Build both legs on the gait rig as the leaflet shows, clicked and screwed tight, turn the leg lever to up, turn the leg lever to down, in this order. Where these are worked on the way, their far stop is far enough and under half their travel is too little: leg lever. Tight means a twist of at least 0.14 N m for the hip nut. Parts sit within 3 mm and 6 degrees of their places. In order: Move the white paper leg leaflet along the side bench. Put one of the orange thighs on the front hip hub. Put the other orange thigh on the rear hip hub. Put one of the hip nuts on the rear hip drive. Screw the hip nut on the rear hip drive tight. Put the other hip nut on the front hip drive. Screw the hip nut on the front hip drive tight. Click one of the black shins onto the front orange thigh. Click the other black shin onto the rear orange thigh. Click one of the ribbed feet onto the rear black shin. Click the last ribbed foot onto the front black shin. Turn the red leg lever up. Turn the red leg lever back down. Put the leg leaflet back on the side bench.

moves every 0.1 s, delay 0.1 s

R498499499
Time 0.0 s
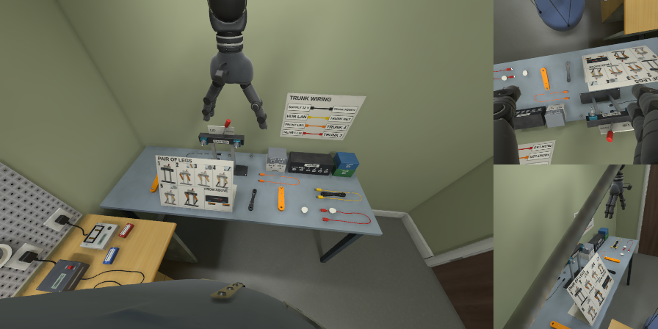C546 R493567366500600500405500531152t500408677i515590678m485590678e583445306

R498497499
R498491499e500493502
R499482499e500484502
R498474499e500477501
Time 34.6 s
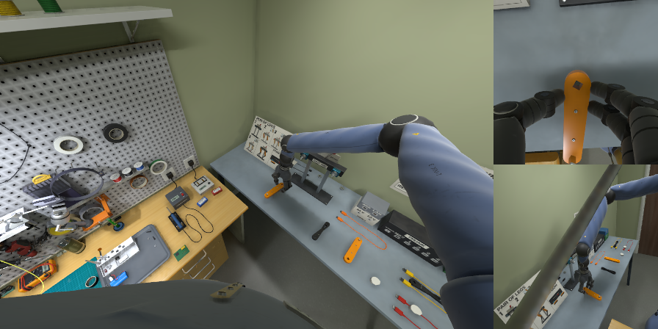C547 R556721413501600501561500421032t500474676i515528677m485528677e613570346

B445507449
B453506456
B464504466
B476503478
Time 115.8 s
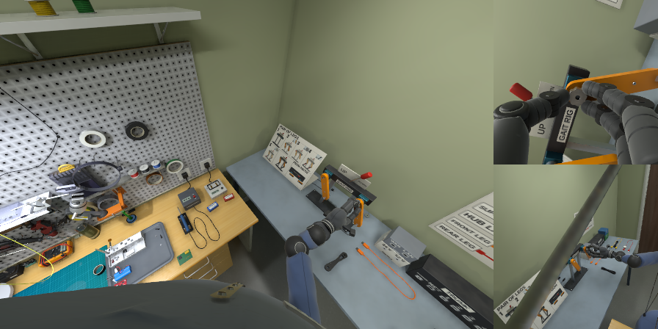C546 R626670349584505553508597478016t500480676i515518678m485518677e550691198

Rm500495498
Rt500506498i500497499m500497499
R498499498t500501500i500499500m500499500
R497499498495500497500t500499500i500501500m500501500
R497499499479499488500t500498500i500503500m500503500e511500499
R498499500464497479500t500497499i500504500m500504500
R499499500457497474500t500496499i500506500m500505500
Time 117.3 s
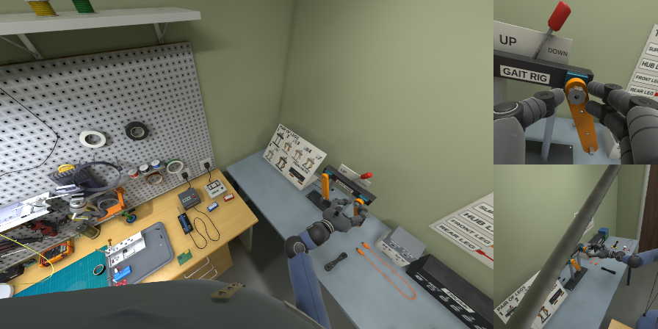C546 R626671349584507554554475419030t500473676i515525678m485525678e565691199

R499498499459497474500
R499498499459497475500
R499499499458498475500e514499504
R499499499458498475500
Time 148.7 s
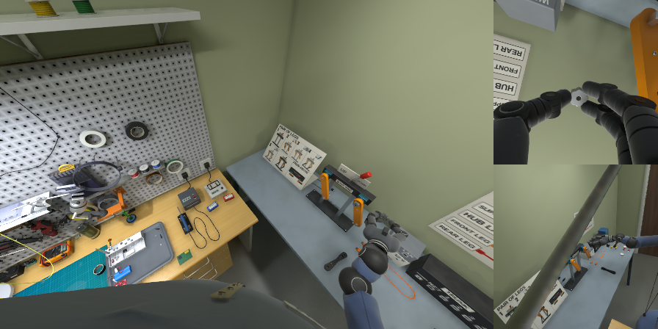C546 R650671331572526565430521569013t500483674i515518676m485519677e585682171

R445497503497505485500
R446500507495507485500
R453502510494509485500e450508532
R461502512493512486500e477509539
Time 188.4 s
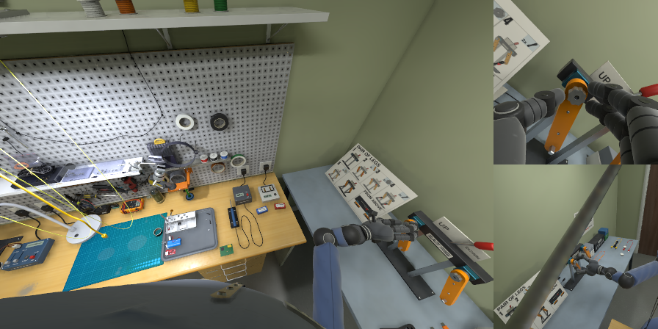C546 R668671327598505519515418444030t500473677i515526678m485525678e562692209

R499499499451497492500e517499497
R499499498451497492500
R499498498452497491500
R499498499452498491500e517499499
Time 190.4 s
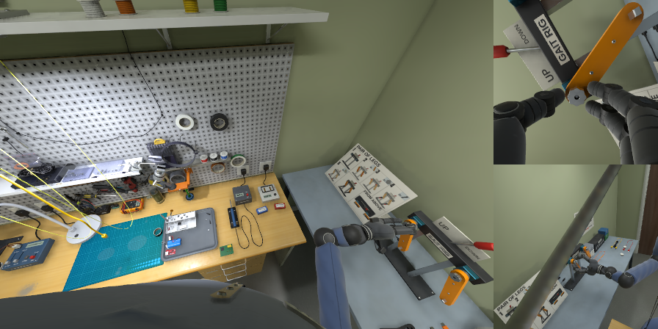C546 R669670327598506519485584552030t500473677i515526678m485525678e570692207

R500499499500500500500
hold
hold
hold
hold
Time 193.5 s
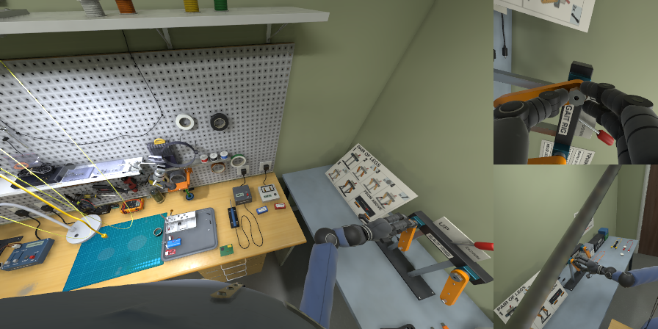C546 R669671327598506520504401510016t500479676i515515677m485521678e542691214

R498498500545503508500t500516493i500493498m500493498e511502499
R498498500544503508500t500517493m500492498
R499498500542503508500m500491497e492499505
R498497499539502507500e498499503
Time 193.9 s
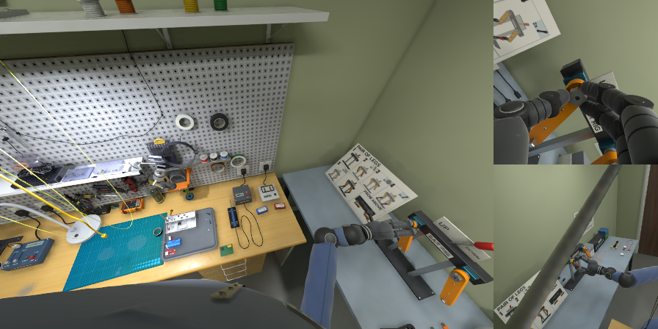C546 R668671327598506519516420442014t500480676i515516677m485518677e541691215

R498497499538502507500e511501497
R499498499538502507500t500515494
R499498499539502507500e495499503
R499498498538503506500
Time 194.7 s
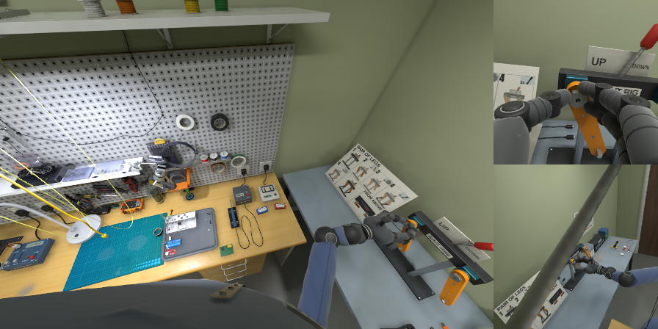C546 R669670328598505519520494402013t500482675i515512676m485522678e540691216

Rt500510496m500487495
Rt500504498i500501500m500494498
Rt500499500m500501500
Rt500498500i500502500m500502500
Rt500497500i500504500m500503500
R498502498t500496500i500505500m500504500
Rt500488501i500518502m500509500
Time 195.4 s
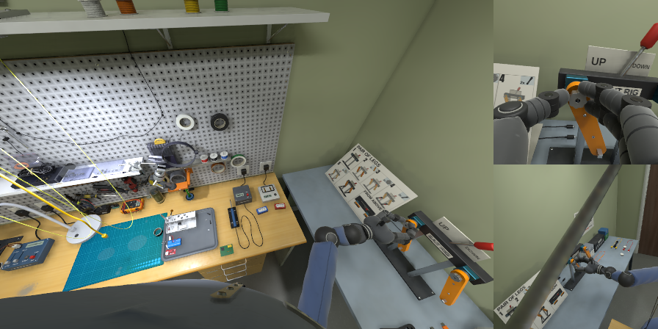C546 R669670328598506519520494402017t500479675i515513676m485525678e540691216

Rt500488501i500521502m500507500
Rt500491501i500518501
Ri500507500
Ri500500501
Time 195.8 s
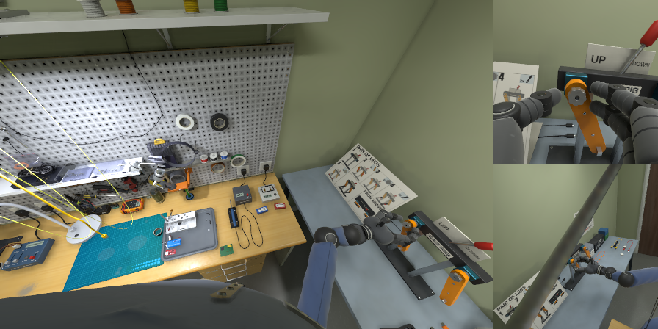C546 R669671327598506519520494402043t500467676i515533678m485532678e539691216

R495498498i500498500e505501497
R490498497i500498500e507501492
R483499495i500499500e509501487
R477499494e501499487
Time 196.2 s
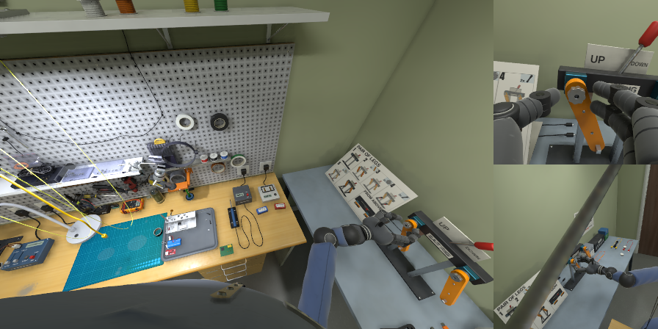C546 R666671327598506519520494402044t500467677i515533678m485532678e541691212

R476498494e492498490
R478496495
R485497497
hold
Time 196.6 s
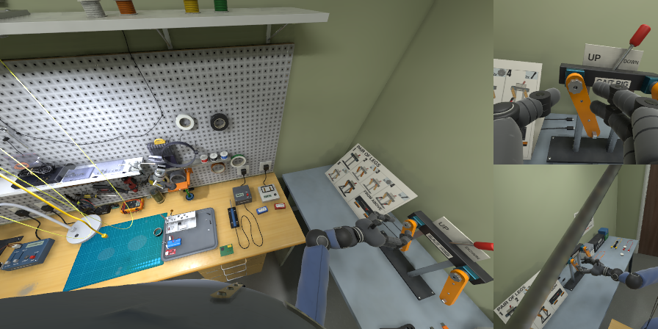C546 R658670325598506520520494402044t500467677i515533678m485532678e538691209

R499499499
hold
hold
hold
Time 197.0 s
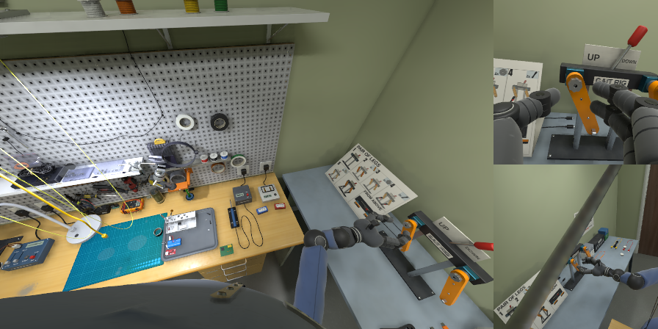C546 R657670324598506519520494402044t500467677i515533678m485532678e537690209

Re506501499
Re517503496
Re527504494
Re532503494
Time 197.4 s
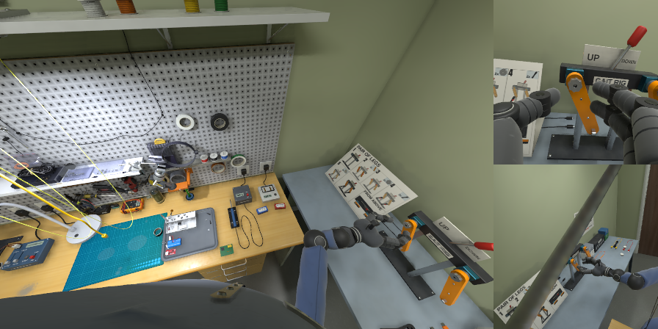C546 R657670324598506519520494402044t500467677i515533678m485532678e540691208

Re532502495
Re532502496
Re523501498
hold
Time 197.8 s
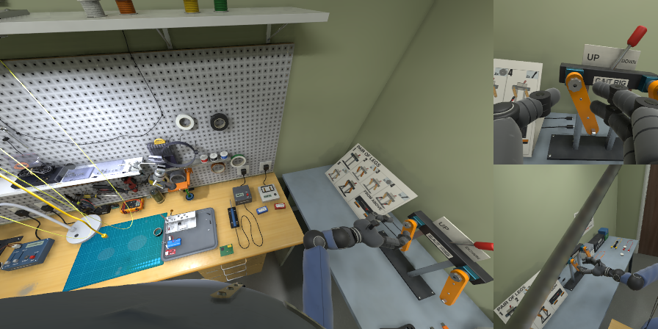C546 R657670324598506519520494402044t500466677i515533678m485532678e555692205

hold
hold
hold
B497502495
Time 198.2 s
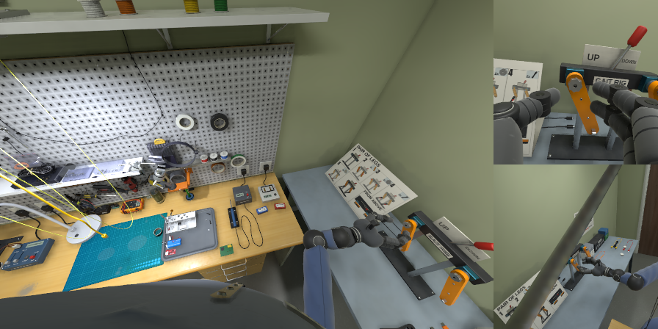C546 R657670324598506519520494402044t500466677i515533678m485532678e555692205

B492507485
B486513473
B480518461
B474523449
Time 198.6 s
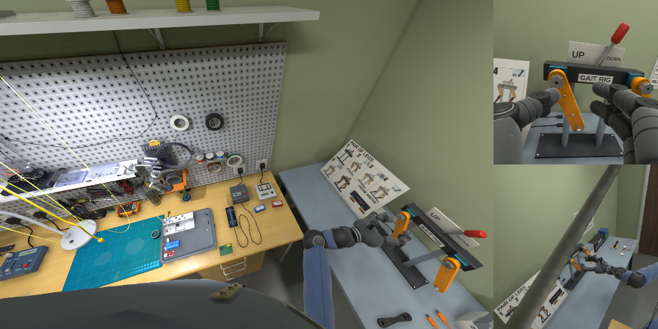C546 R656670324598506519520494402044t500466677i515533678m485532678e554692204

B469528439
B465533431
B462535425
B460538420
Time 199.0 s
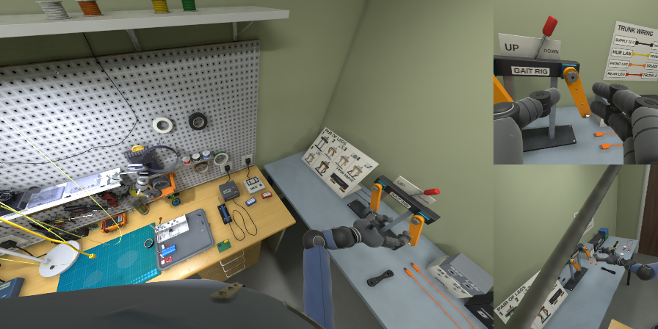C546 R656670324598506519520494402044t500466677i515533678m485532678e557692208

B459538420
B459538419
B461537423
R499499500 B463535428
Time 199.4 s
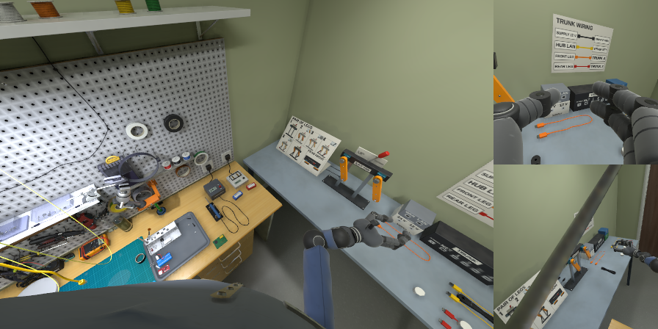C546 R657670325598506519520494402044t500466677i515533678m485532678e558692209

B466531434
B471526443
B476521454
B481516465
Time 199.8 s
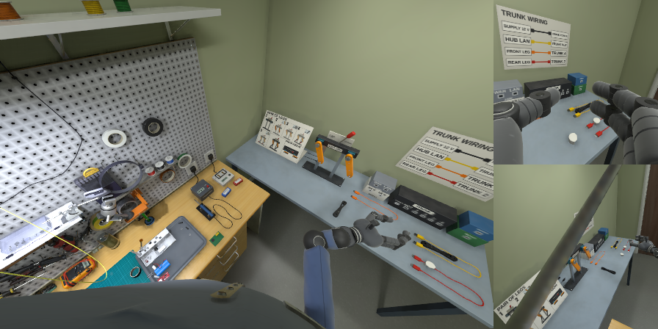C546 R657670325598506520520494402044t500466677i515533678m485532678e556692206

B488510478
B495505490
hold
hold
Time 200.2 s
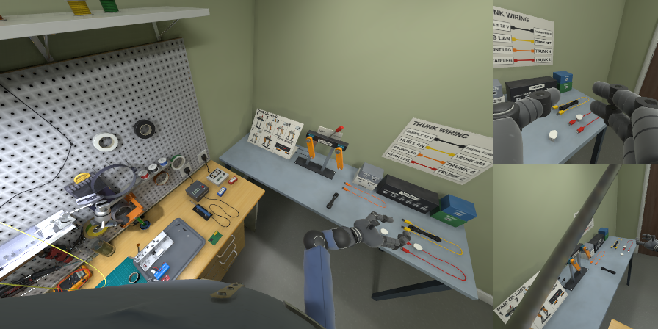C546 R657670325598506520520494402044t500466677i515533678m485532678e556692206

hold
hold
hold
hold
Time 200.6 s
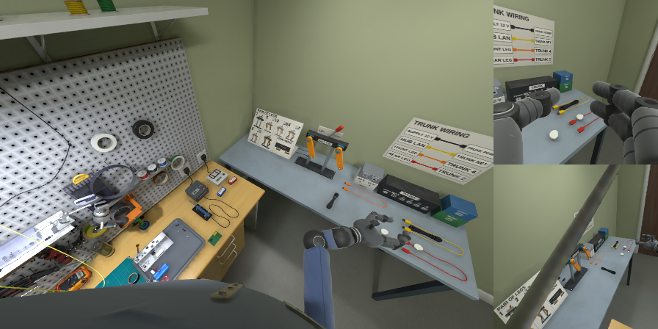C546 R657670324598506519520494402044t500466677i515533678m485532678e555692205

hold
hold
R499499500496498500500e493499498
R498498500492496500500
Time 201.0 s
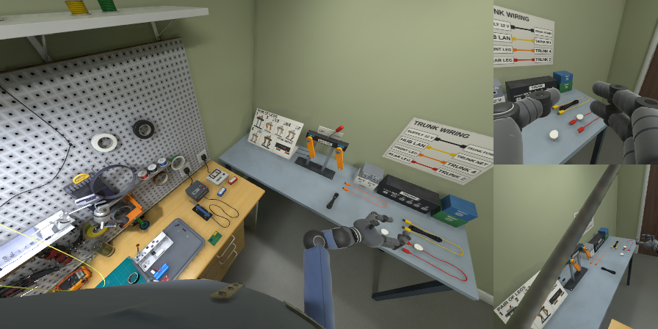C546 R657670324598506519520493402044t500466677i515533678m485532678e555692205

R496499502489494500500e490499492
R496500505487493500500e495499492
R494502508485492500500e503499492
R494503511483491500500e512500492
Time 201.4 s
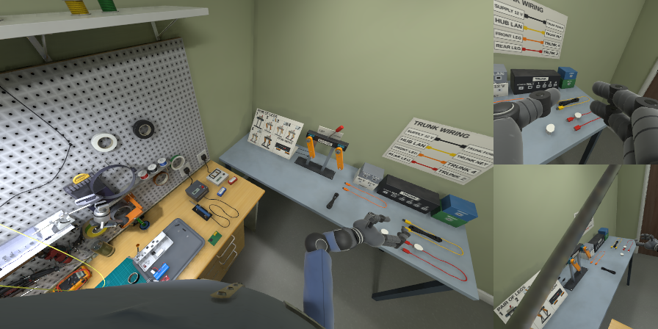C546 R656671327596511527529474408044t500466677i515533678m485532678e552691202

R493504514482490500500e513500495
R492503517483490500500e512500499
R491503518483490500500e511500501
R490504518483490499500e511501503
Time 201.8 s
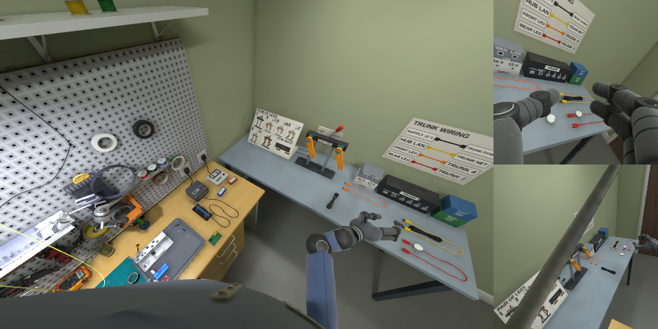C546 R653673333592518536540455420044t500466677i515533678m485532678e555692201

R489505518483490499500e511501503
R490505518483490500500
R490504519484489500500
R491504519484489499500
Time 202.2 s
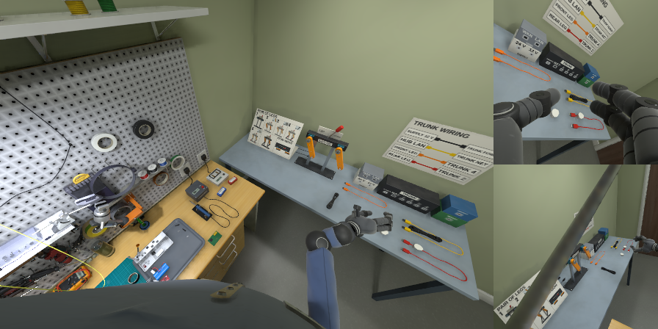C546 R648677342585527544550435443044t500466677i515533678m485532678e560692204

R491504517484489499500
R491504516484488500500
R491503516484487500500
R492503516484488500500
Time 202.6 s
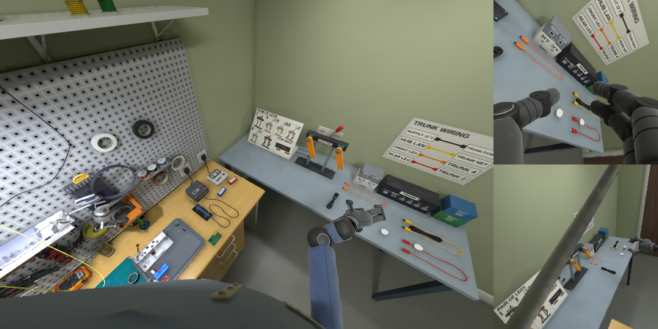C546 R645679349578537550556423469044t500466677i515533678m485532678e564692207

R492503515484488500500e516500511
R492504513485487500500e518500509
R493503512485486499500e518500508
R494503512485487500500e517500511
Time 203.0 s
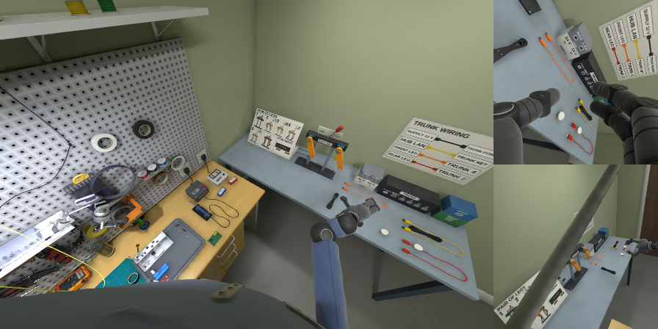C546 R642682355569548554558419498044t500466677i515533678m485532678e569692212

R494502511486487500500
R495502511486486500500
R495503510486486500500
R496503509486485500500
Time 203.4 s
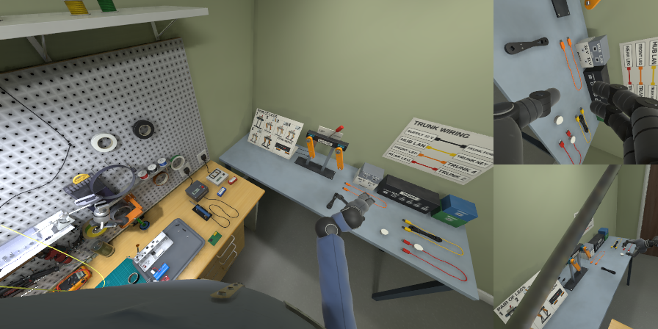C546 R640684360560557556555420522044t500466677i515533678m485533678e575692216

R496503509486485500500
R497502508487486500500
R497500505493491500500
R498499501
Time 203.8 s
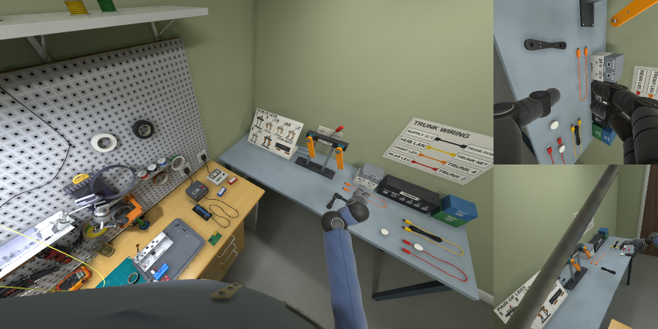C546 R638686364549567555547426548044t500466677i515533678m485533678e585690221

hold
hold
R498500504494494500500
R498503508489488500500
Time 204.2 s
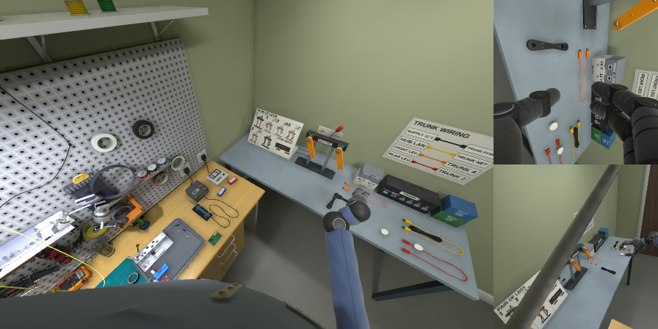C546 R638686364548568555547427549044t500466677i515533678m485533678e585690220

R499505509487485499500
R498505508488484499500
R497504508488483500500
R496504509488483500500
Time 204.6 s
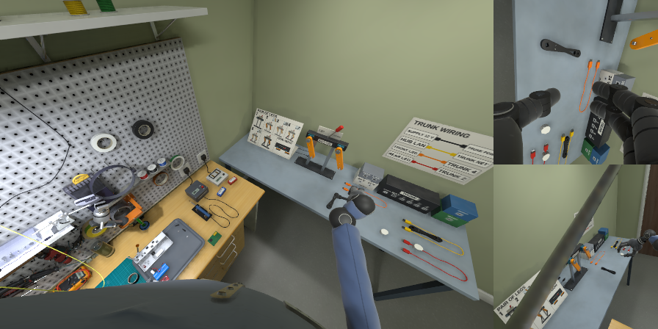C546 R637690368536578551531438572044t500466677i515533678m485533678e592689225

R497505510489484500500
R498506510490484500500
R498508510489483500500
R499508511490483499500
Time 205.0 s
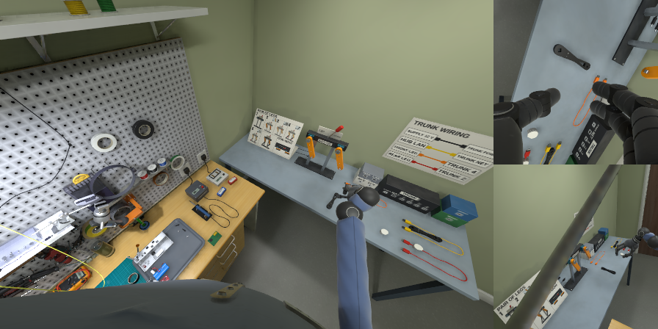C546 R637693372525586545511452587044t500466677i515533678m485533678e584690234

R500510511490484499500
R498511511490484499500
R499510511490483499500
R499511511490483500500
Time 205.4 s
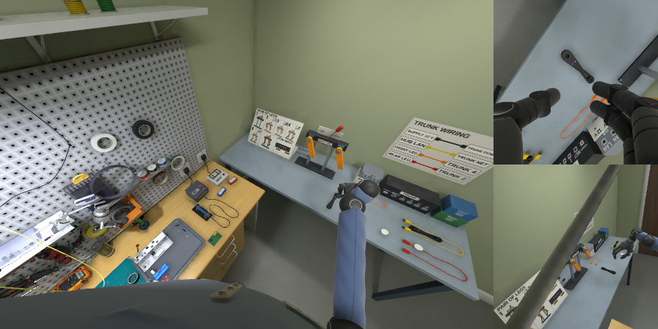C546 R636699376516592537488465593044t500466677i515533678m485533678e582688243

R499512512490483500500
R499513512490483499500
R499514512490483499500
R499514512491483500500
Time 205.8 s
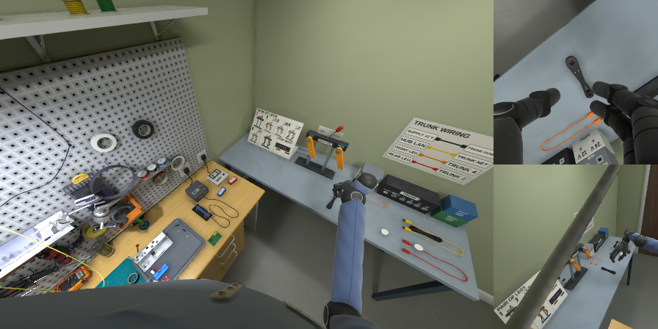C546 R636704380510596527468477592044t500466677i515533678m485533678e582687251

R499515511491483501500
R499515511491483500500
R499516510490483500500
R499516508490483501500
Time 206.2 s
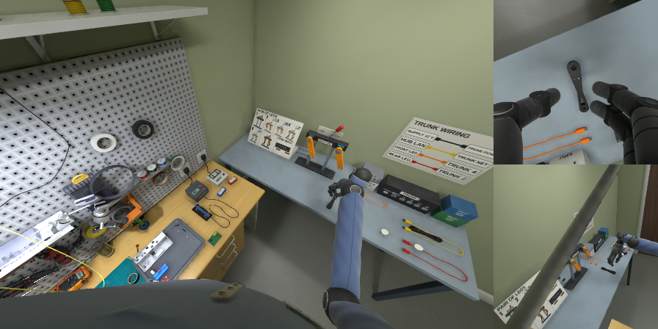C546 R636712385504599515446489583044t500466677i515533678m485533678e584684260

R499515506491484501500
R498513505493485501500
R498511503494488501500
R499507501496491501500
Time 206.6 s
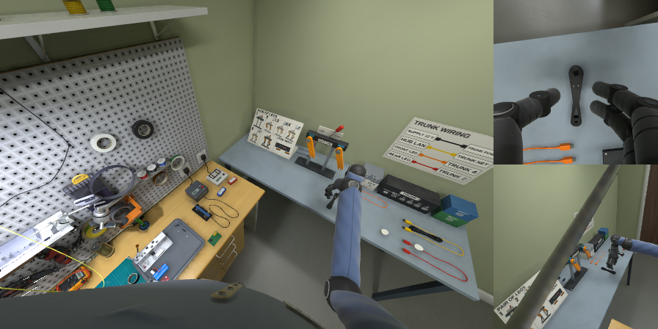C546 R635719387500600502427499568044t500466677i515533678m485533678e586680268

R499503500497495501500
R499500499499498500500
hold
hold
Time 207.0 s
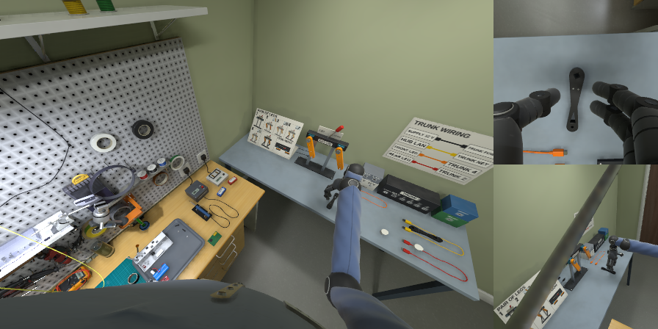C546 R636720387500600500424500565044t500466677i515533678m485533678e587680270

hold
hold
hold
R499499499
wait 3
R497508498500501500500
R496518496500502500500
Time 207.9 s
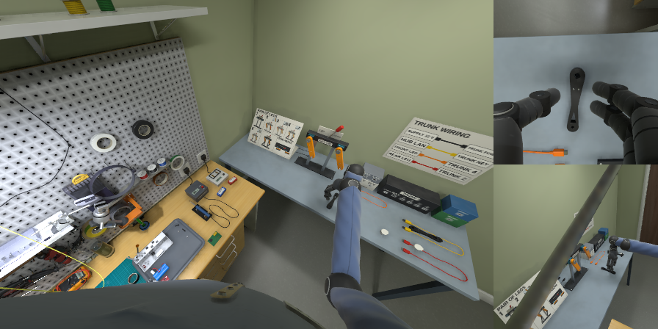C546 R636721387500600500424500565044t500466677i515533678m485533678e586680269

R495523495
R496520497501501500500
R497518498
R499514499
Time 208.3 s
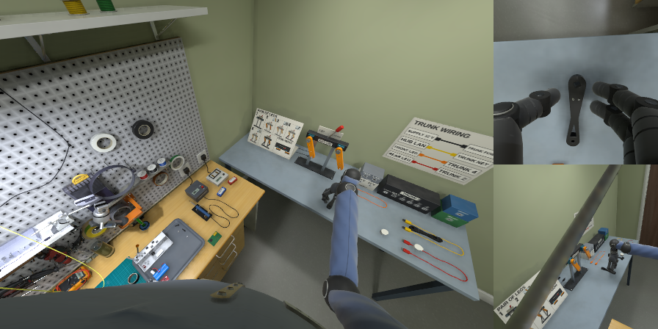C546 R634729386499600500425500566044t500466677i515533678m485533678e584681267

R499510499
R499507500
R499503500
hold
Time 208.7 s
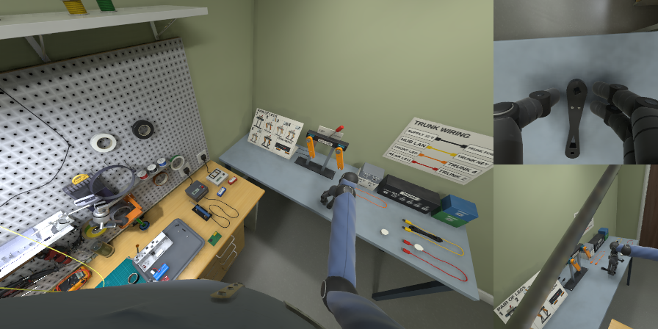C546 R634734386500600500425500566044t500466677i515532678m485532678e583682267

hold
R499501499
R499500499
hold
hold
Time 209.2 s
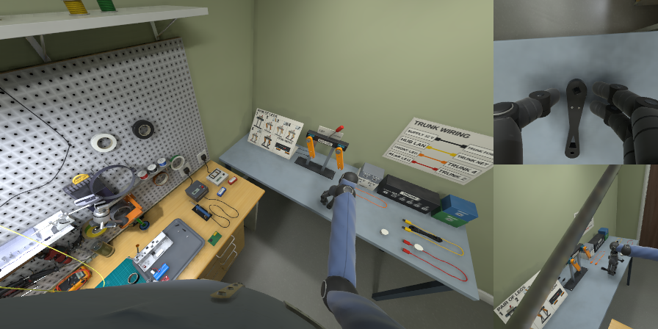C546 R634734386500600500425500566044t500466677i515532678m485532678e583682267

Rt500505500i500495500m500495500
hold
Ri500495500m500495500
Rt500505500i500495500m500495500
Rt500505500i500495500m500495500
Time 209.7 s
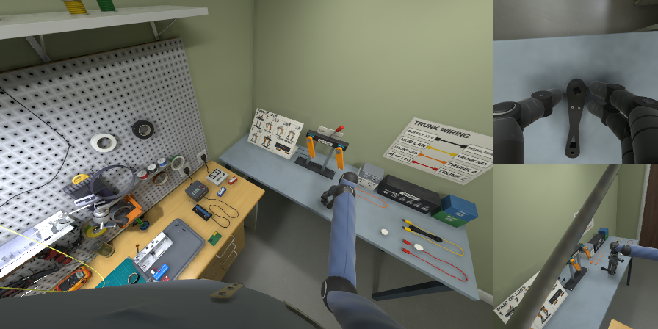C546 R634734386500600500425500566036t500470677i515528678m485528678e584682267

Rt500505500i500495500m500495500
R499500499t500505500i500495500m500495500
Rt500505500i500495500m500495500
Rt500500499i500500499m500495500
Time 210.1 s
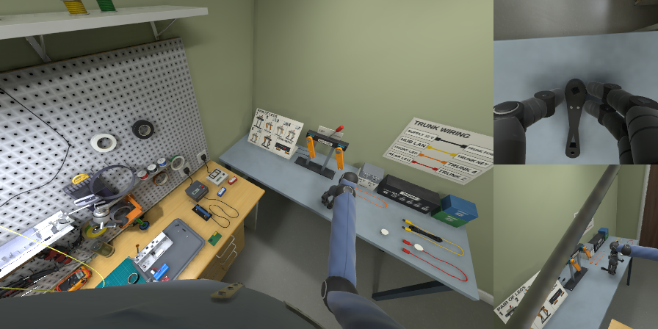C546 R634734386500600500425500566028t500473677i515524678m485523678e584682267

Rt500506498i500495498m500496498
Rt500518493i500486495m500487495
Rt500530487i500478492m500480491
R499496499t500532486i500476491m500478491
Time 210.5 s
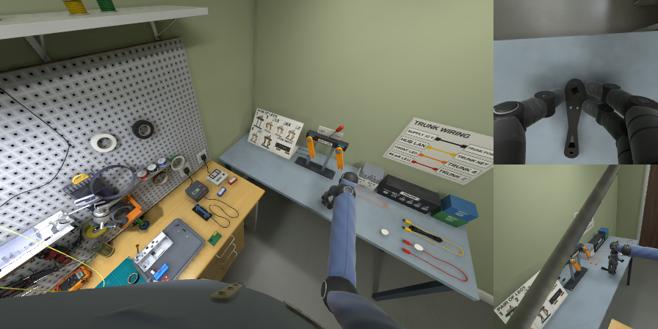C546 R634734386500600500425500566024t500475676i515522677m485520678e584682267

R499489499m500478491
R499483499500502500500
R499481499501505500500
R498484500502510500500
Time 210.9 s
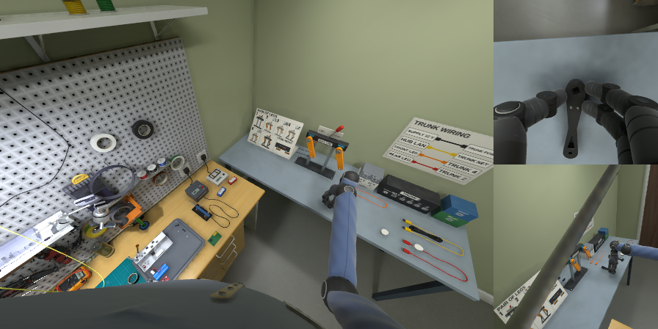C546 R634730386500600500426500568022t500476676i515522677m485520677e584682266

R497489500503515501500
R497491500503518502500e499500501
R496490499504519502500e499500500
R496488500504519502500e498501500
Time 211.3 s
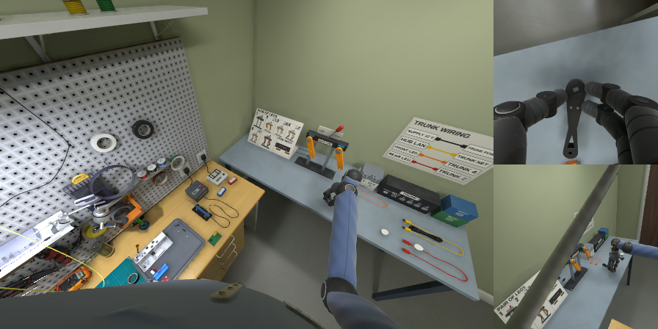C546 R634726386498600505443495582022t500476676i515522677m485520677e583682266

R494486500504519502500e496501500
R493484501503519502500
R492482501503519502500
R492481502504519503500
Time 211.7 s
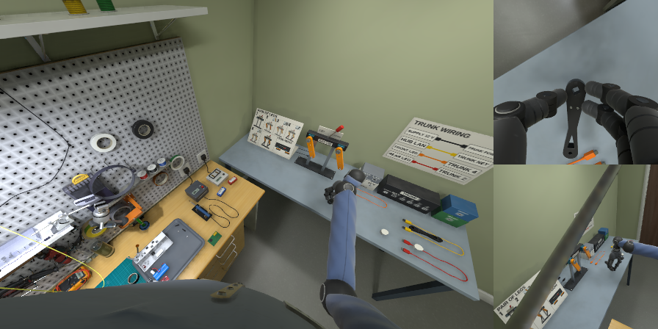C546 R631720387497599511468489594022t500476676i515522678m485520677e582683265

R492479502505518503500
R491477503504518503500
R490476503504518503500
R489476504504519503500
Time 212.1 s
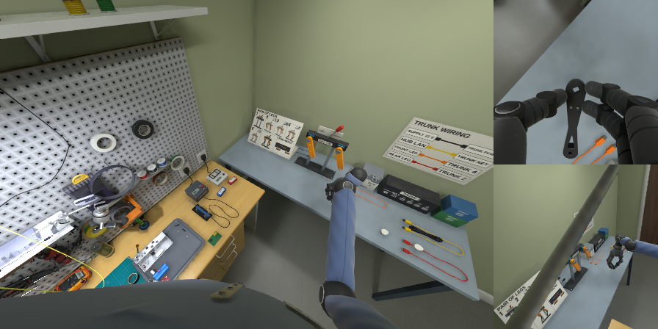C546 R629713388497598517492483598022t500476676i515522678m485520677e582683264

R488475504505519503500
R488473505505518503500
R488473505505518504500
R488473506505518504500
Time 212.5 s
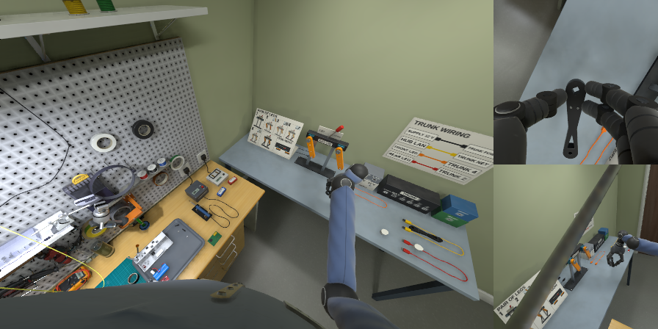C546 R624702390499597525522476594022t500476676i515522678m485520677e584683263

R487473507506518503500
R487472508506518503500
R487472508506518504500
R486473508507518504500e512495505
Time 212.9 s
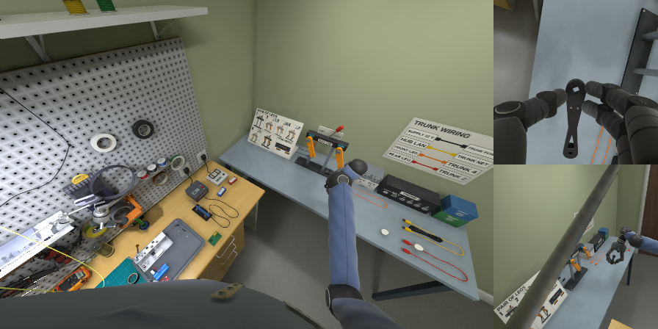C546 R619691394502594533548470582022t500476676i515522678m485520677e589682264

R486473508507518503500e513495504
R487473509507517503500e512495505
R487474510508517504500e511495507
R489480508507513503500
